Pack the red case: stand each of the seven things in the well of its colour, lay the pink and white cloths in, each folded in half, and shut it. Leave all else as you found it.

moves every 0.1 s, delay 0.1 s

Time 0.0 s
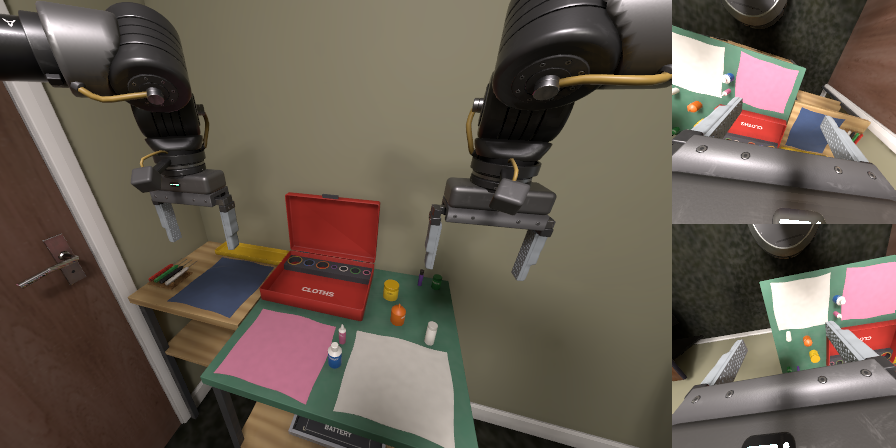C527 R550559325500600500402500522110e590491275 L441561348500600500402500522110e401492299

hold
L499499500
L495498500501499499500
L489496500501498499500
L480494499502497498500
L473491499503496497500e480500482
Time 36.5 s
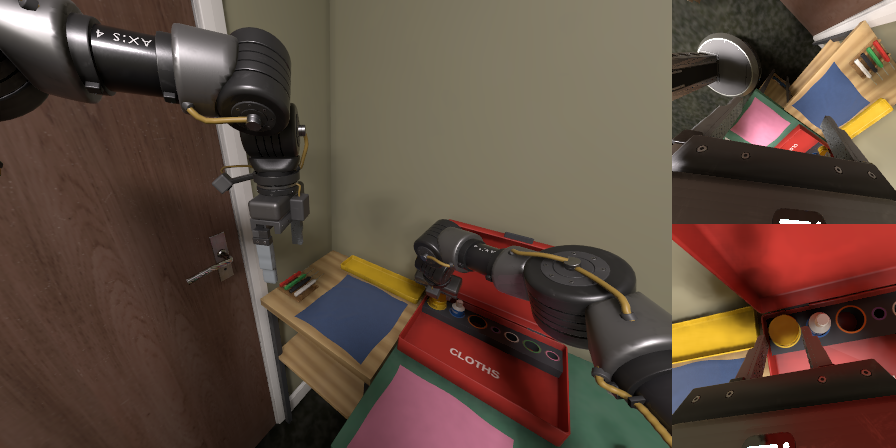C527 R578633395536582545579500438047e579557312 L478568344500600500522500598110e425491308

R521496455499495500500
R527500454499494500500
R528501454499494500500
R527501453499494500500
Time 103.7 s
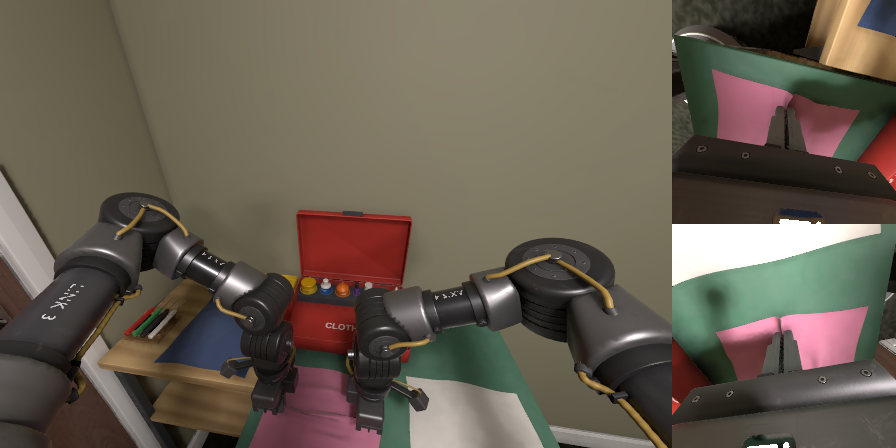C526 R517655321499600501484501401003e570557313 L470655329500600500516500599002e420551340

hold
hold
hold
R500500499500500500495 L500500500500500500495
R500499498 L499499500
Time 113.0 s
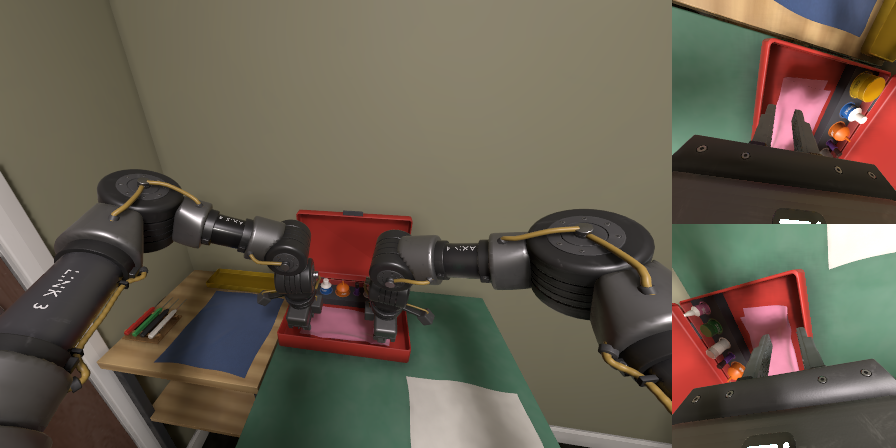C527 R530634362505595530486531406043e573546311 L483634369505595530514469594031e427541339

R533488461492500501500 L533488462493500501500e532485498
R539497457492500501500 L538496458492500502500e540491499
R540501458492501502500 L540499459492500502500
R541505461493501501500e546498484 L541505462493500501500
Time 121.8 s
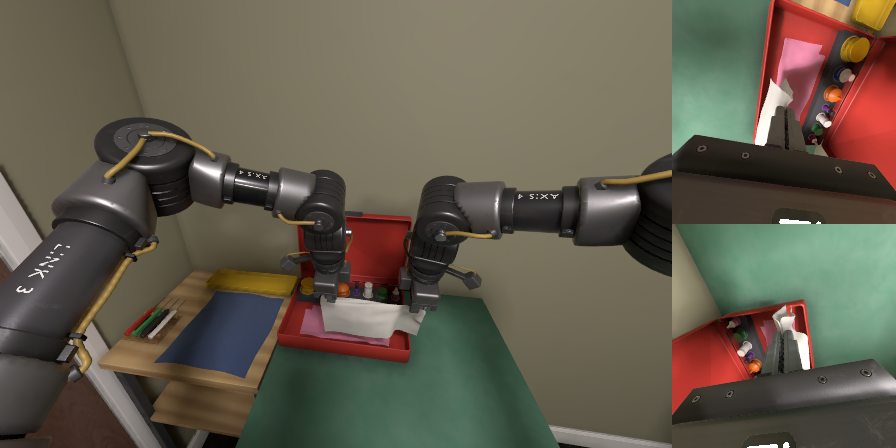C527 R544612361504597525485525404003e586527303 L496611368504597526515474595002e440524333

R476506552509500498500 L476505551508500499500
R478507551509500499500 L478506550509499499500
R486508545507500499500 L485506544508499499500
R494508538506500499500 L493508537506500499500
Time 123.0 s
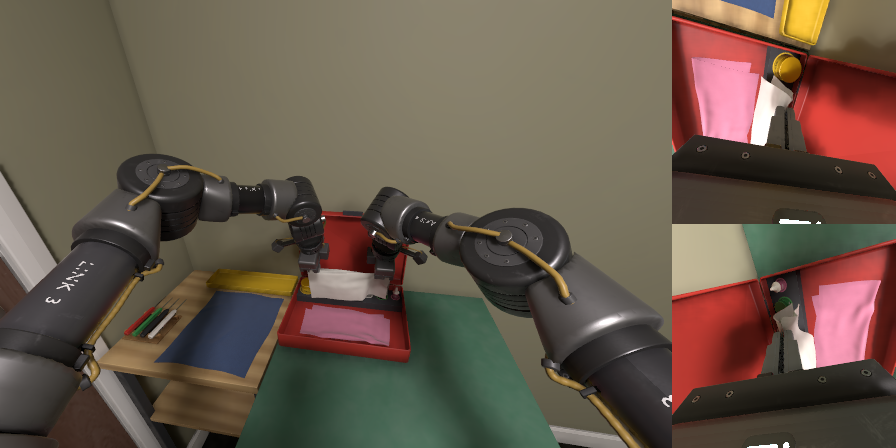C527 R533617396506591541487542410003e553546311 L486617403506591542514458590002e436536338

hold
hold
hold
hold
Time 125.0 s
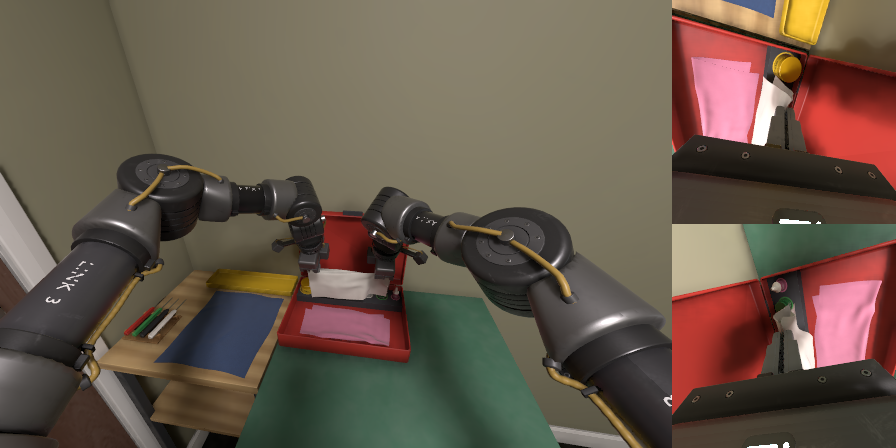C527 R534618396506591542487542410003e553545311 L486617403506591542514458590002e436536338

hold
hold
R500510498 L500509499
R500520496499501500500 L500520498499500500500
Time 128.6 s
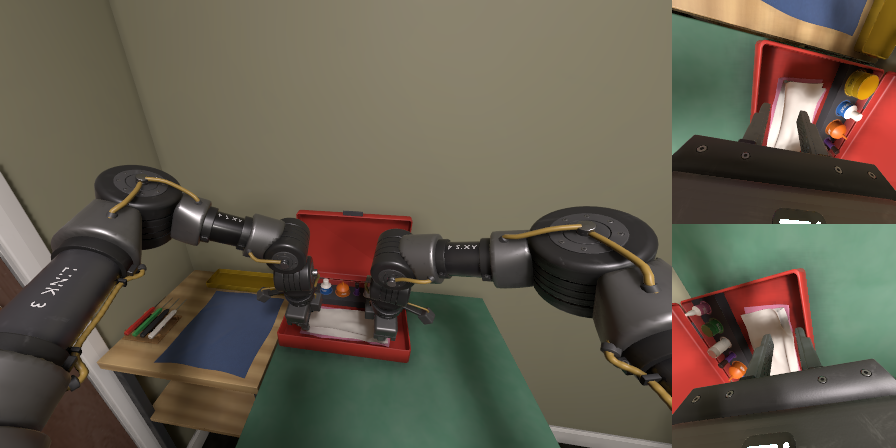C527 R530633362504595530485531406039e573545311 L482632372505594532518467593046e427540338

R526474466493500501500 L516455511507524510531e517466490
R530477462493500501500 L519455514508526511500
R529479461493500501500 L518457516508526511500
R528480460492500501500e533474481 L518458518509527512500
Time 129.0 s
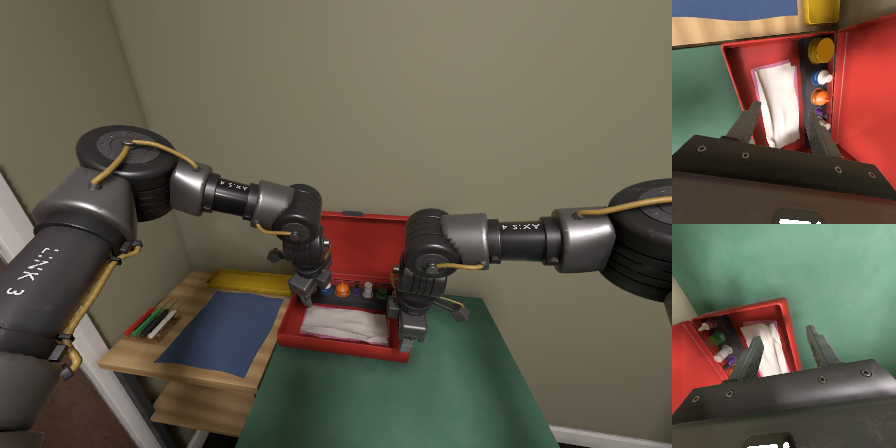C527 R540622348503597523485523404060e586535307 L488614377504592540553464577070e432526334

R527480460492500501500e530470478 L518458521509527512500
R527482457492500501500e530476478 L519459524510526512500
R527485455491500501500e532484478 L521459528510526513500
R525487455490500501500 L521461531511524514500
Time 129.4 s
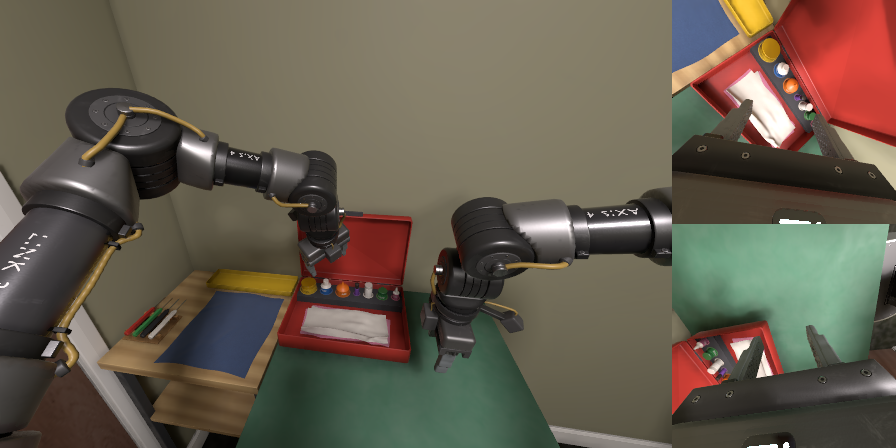C527 R552614331501599512485512402060e600525298 L496596386505586550583468545084e439516329

R521489459491500501500 L521464535511523514500
R516492467493500501500 L520467537511521513500
R510495479495500501500 L520467539512520513500
L520468540512520513500
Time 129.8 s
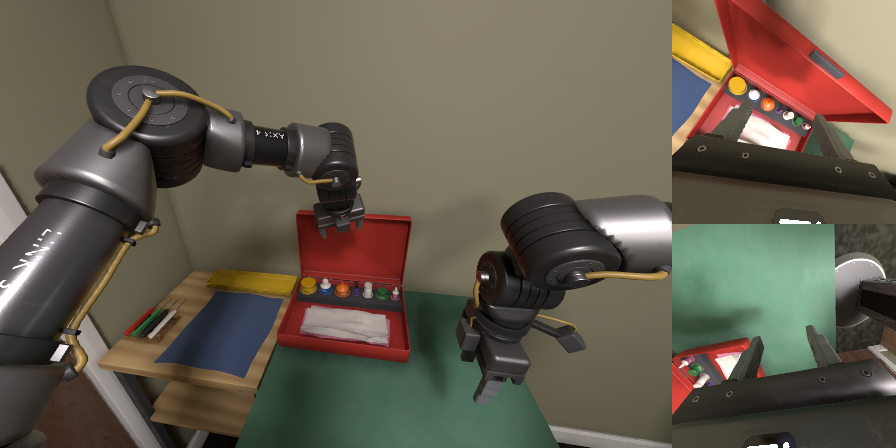C527 R560610316500600502485502401060e611521290 L505581401507579561598483511084e449511326

R501500498 L518472535510518512500e521507500
L514479528508514510500e515510502
L508487518506509506500e508508503
L503494507e502504502
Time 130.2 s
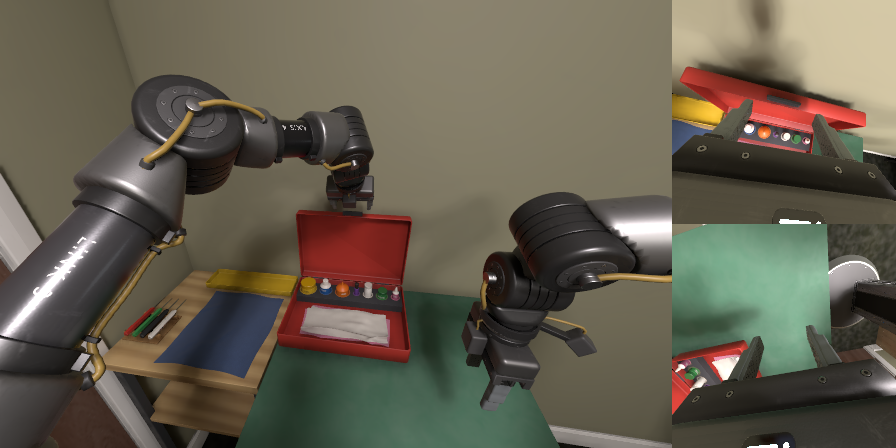C527 R560610314499600500485500401060e613521288 L512570414510572569599499486084e459513325

hold
hold
L500500500
hold
hold
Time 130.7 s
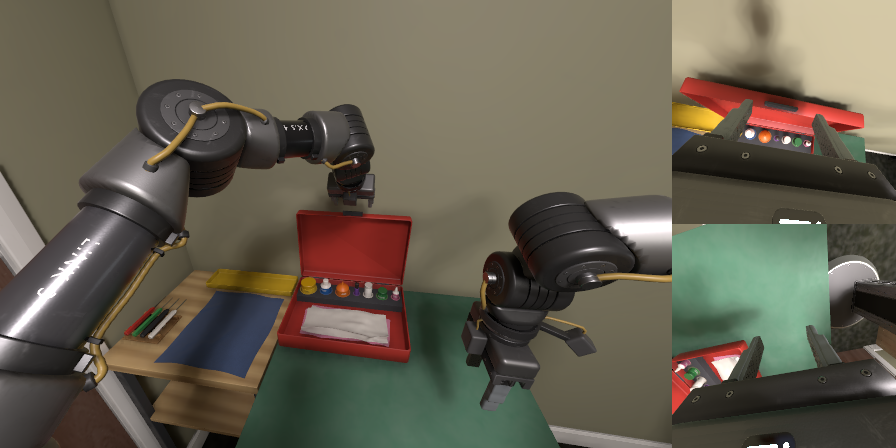C527 R560610314499600500485500401060e613521288 L512569415511571570599500485084e460514326

hold
L500506504
L500512508
L501517510
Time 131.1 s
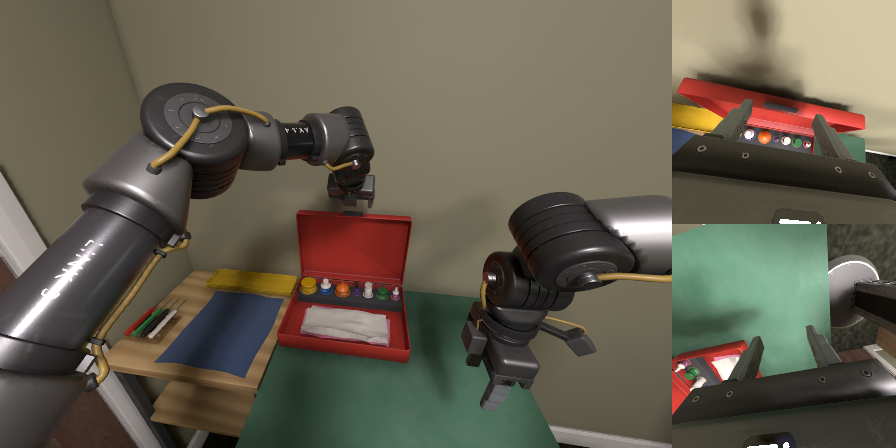C526 R560610314499600500485500401060e613521289 L513571417511571570599500485084e460515326

L500517511
L500515510e502517508
L500512508e501515507
Le501508504
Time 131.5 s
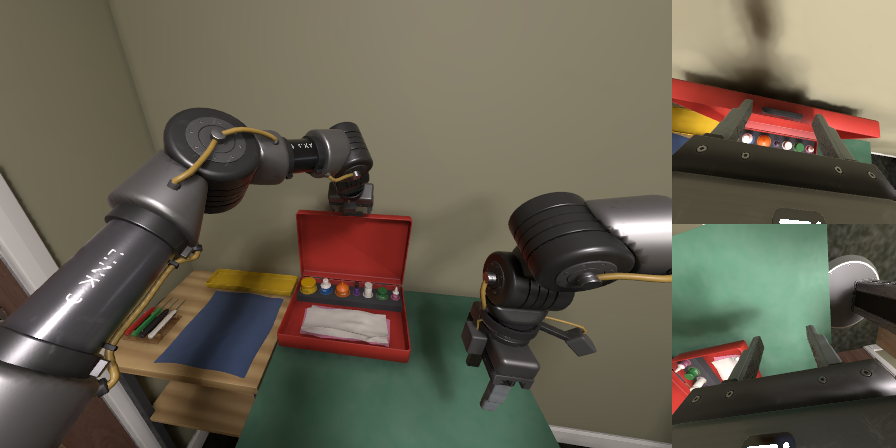C527 R560610314499600500485500401060e613521288 L513577421511571570599500485084e461521329

L500501502
hold
L500500499500500500470
hold
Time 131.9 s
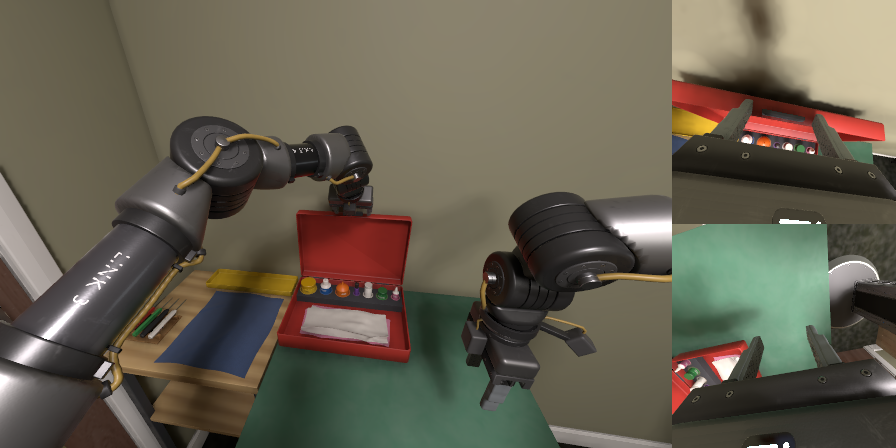C527 R560610314499600500485500401060e613521288 L513578422511571570599500485084e462523330

hold
hold
hold
hold
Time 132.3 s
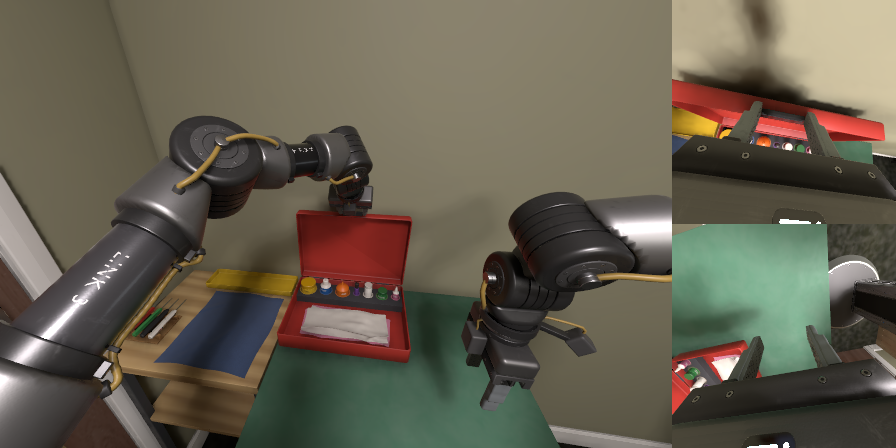C527 R560610314499600500485500401060e613521288 L513578422511571570599500485060e462523330

L499500498
L497501486
L495502472500500500490
L494506460
L493509455
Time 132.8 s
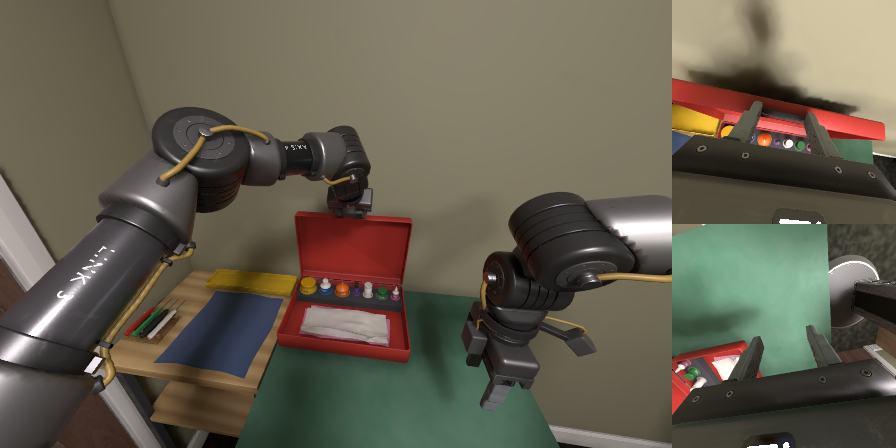C527 R560610314499600500485500401060e613521288 L512579416511570571599500485060e457520329

L492514453
L492518454
L493522456e490493497
L493525458
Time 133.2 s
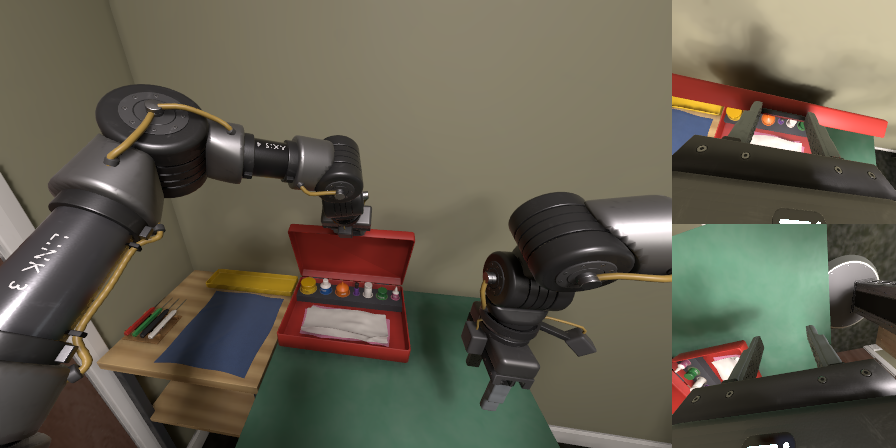C527 R560610314499600500485500401060e613521289 L509583397511570571599500485060e447515328

L493529460
L493531463
L494535466
R499500500 L494538468
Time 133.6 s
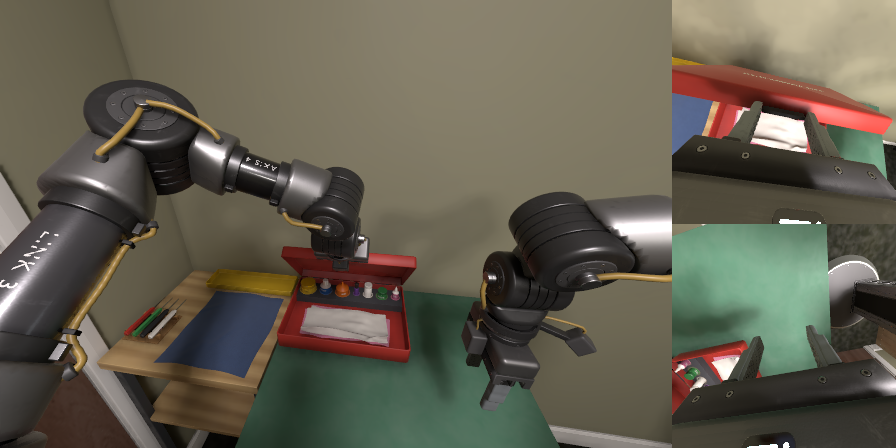C527 R560610314499600500485500401060e613521289 L506594380511570571599499485060e446514328

L494542470
L495543474e522518506
L495546478
L496546482
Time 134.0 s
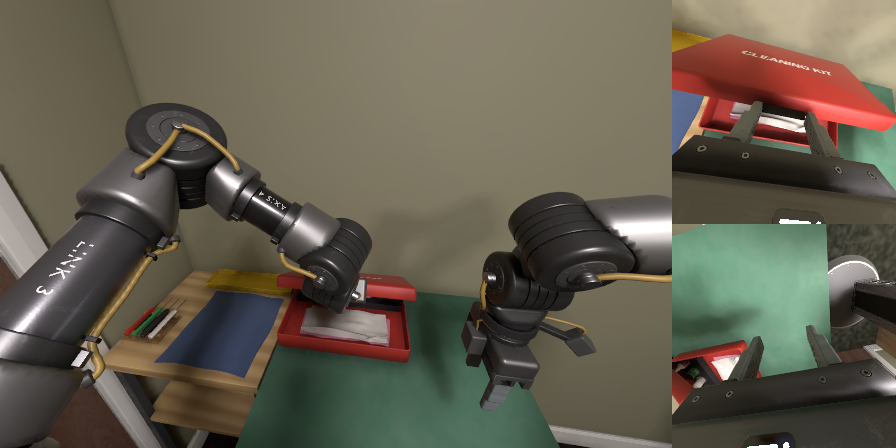C526 R560610314499600500485500401060e613521289 L505610367511570570599499485060e453521331

L496547486
L497547489
L497538494
L498527497e510520503
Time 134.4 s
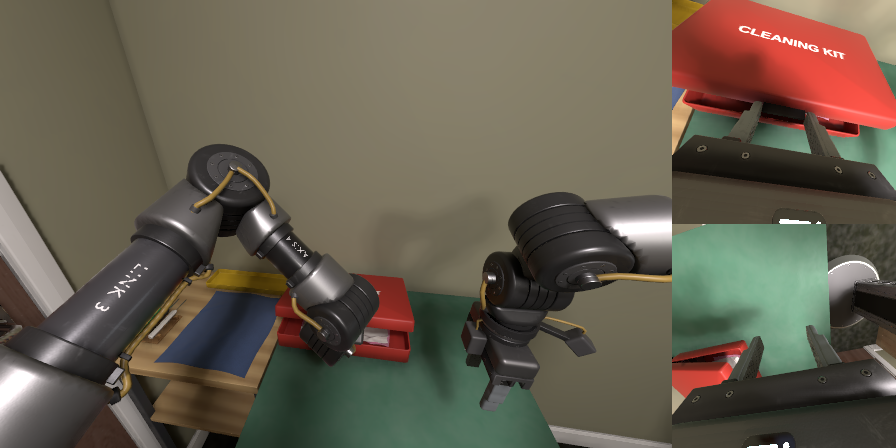C526 R560610314499600500485500401060e613521289 L503629359511571570599500485060e463534334

L498517500
L498511501
L498508501
L498508501
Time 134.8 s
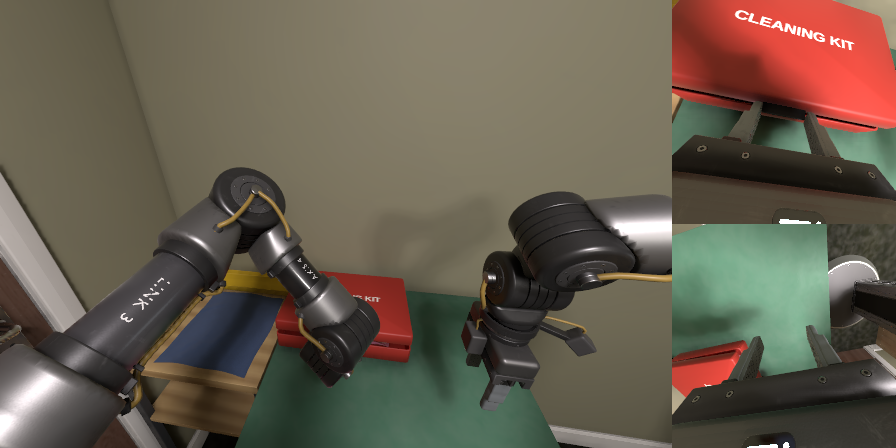C526 R560609314499600500485500401060e613521289 L503637358511571570599500485059e466540335

L498509501
L499509501
L499511501
L499512501
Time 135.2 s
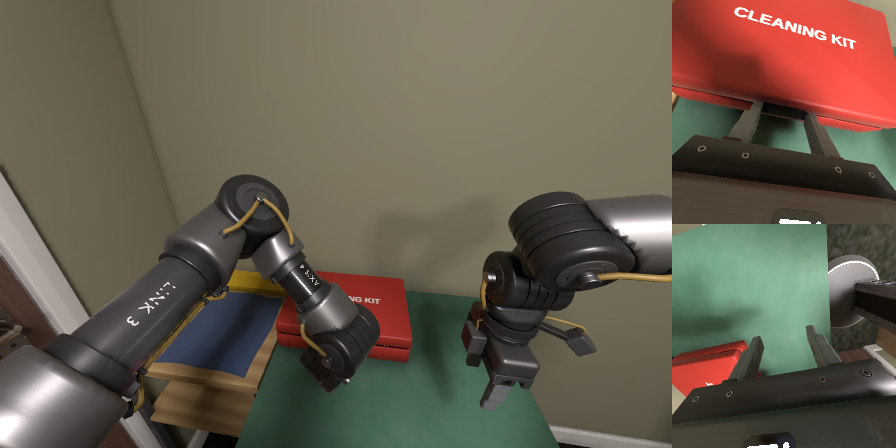C526 R560609314499600500485500401060e613521289 L503639358511570571599500485060e467543335

L498510501
hold
hold
L500500500500500500500
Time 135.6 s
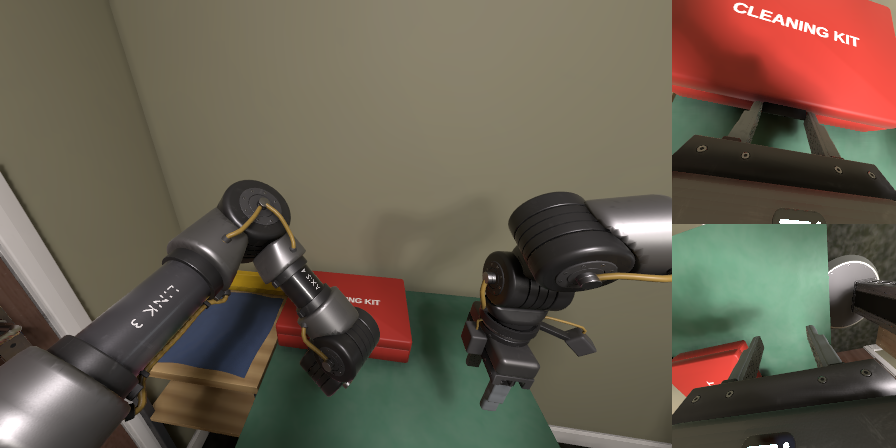C526 R560609314499600500485500401060e613521289 L503641358511570570599500485060e467545336

hold
hold
hold
L500500500500500500514
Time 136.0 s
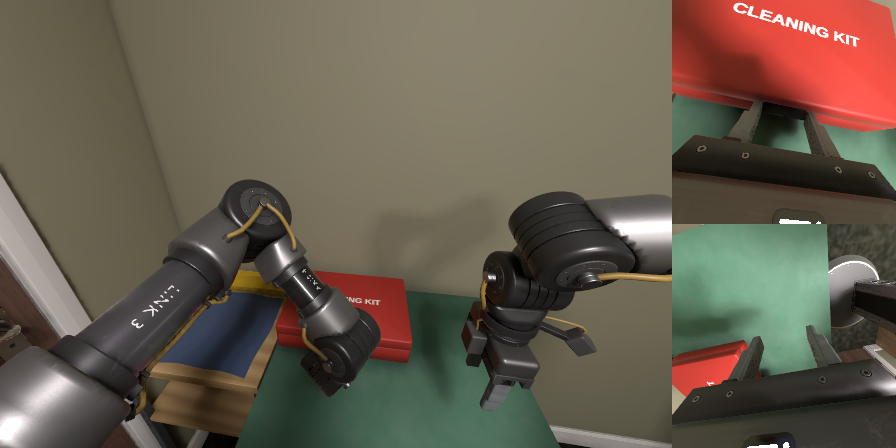C527 R560609314499600500485500401060e613521288 L503641357511570570599500485060e468545335

hold
hold
hold
hold
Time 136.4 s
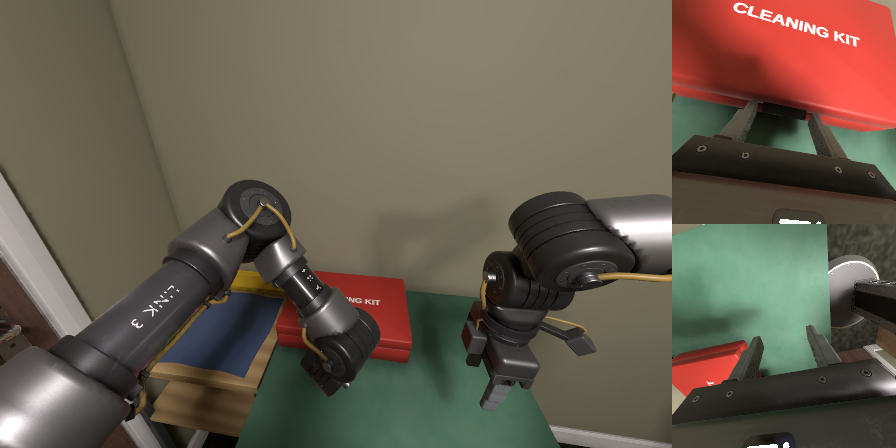C527 R560609314499600500485500401060e613521288 L503641357511570570599500485074e468545335

hold
L499497498
L498490491499500501500
L495480485e507477492
L490471483498500500500e505461487
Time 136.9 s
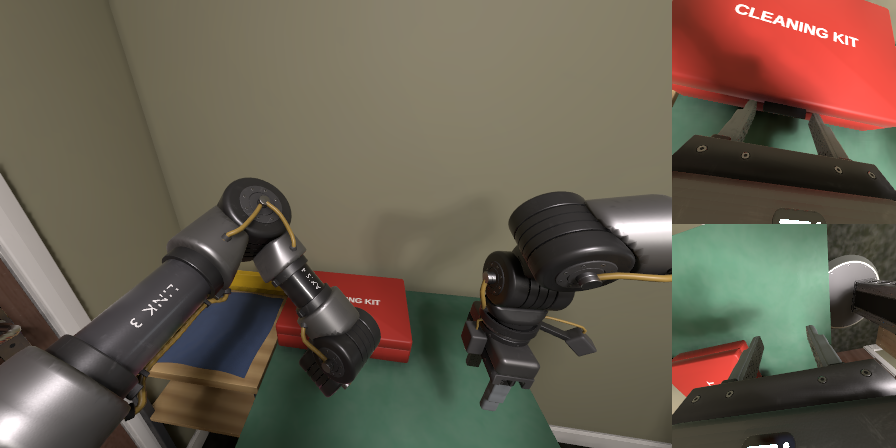C527 R560609314499600500485500401060e613521288 L503639356511571570599500485074e468543334

L484466486496500501500e490454488
L476465493493500501500
L469465498491499501500
L465465502490499502500e429471499
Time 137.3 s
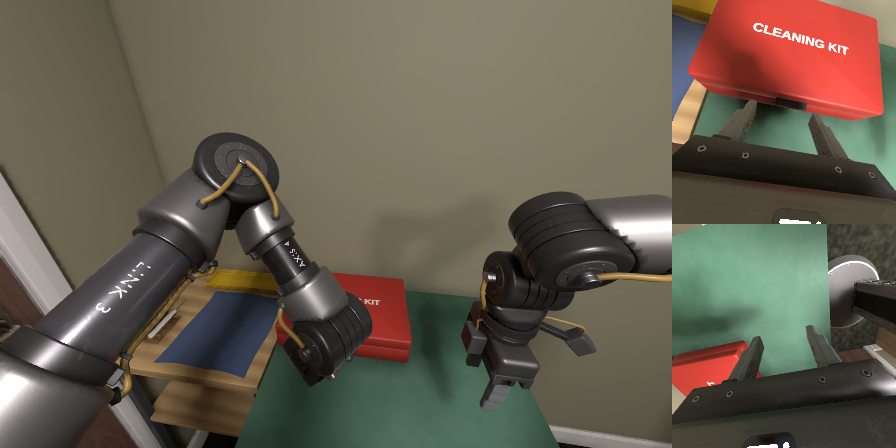C526 R560609314499600500485500401060e613521289 L496626351510574566599500485074e462526331

L466465503490500502500e427475494
L467466503491500501500
L470468502492500501500
L476475501493500501500
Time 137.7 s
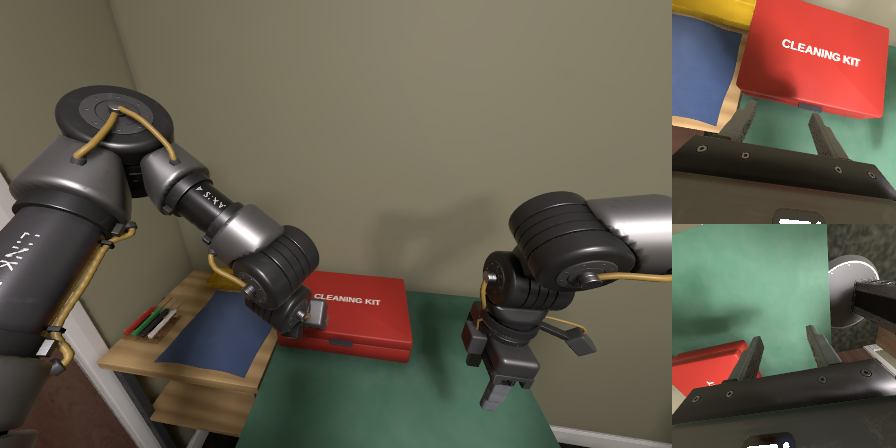C527 R560609314499600500485500401060e613521288 L482611351508583555599500485074e433514328

L484483501495500501500
L493492501
hold
hold
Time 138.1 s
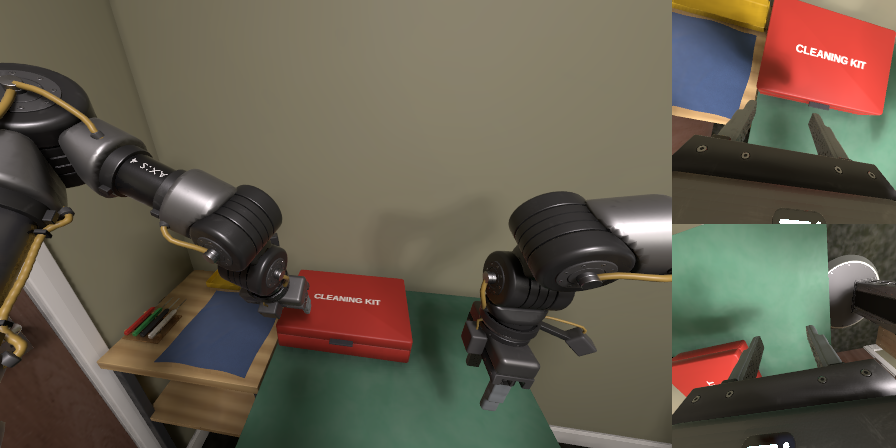C527 R560609314499600500485500401060e613521288 L475604352508587549599500485074e420510324

hold
hold
hold
hold
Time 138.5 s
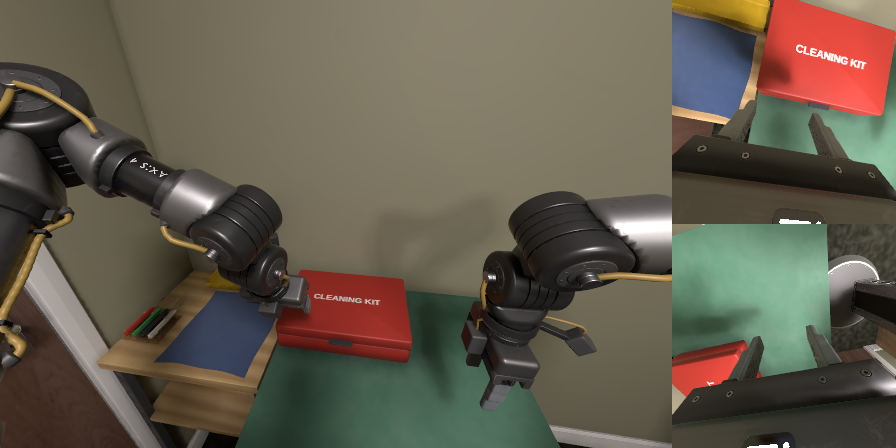C527 R560609314499600500485500401060e613521288 L475604352507587549599500485074e419510324

hold
hold
hold
hold
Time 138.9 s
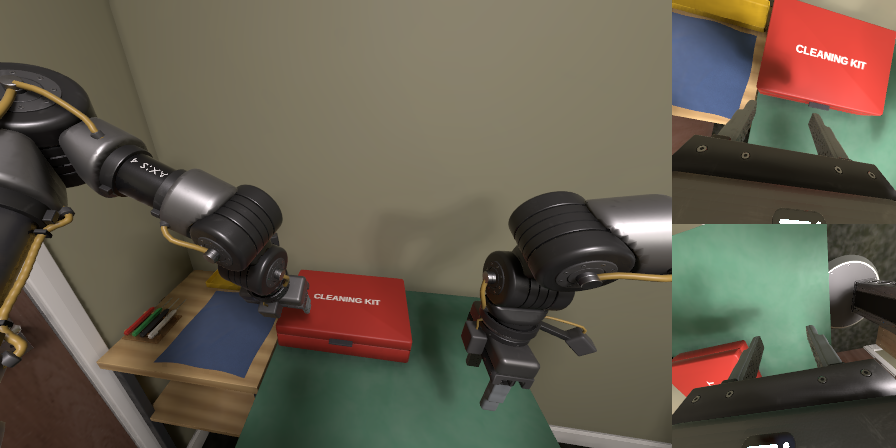C527 R560609314499600500485500401060e613521288 L475604352507587549599500485074e419510324

hold
hold
hold
hold
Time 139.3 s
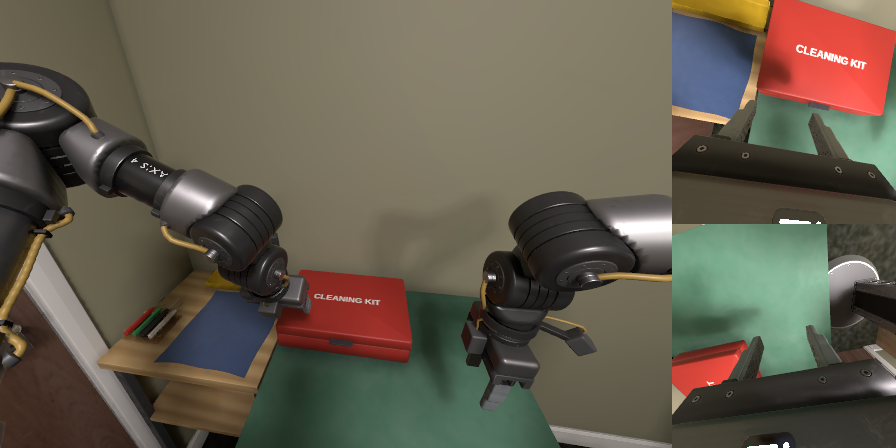C527 R560609314499600500485500401060e613521288 L475604352507587549599500485074e420510324

done
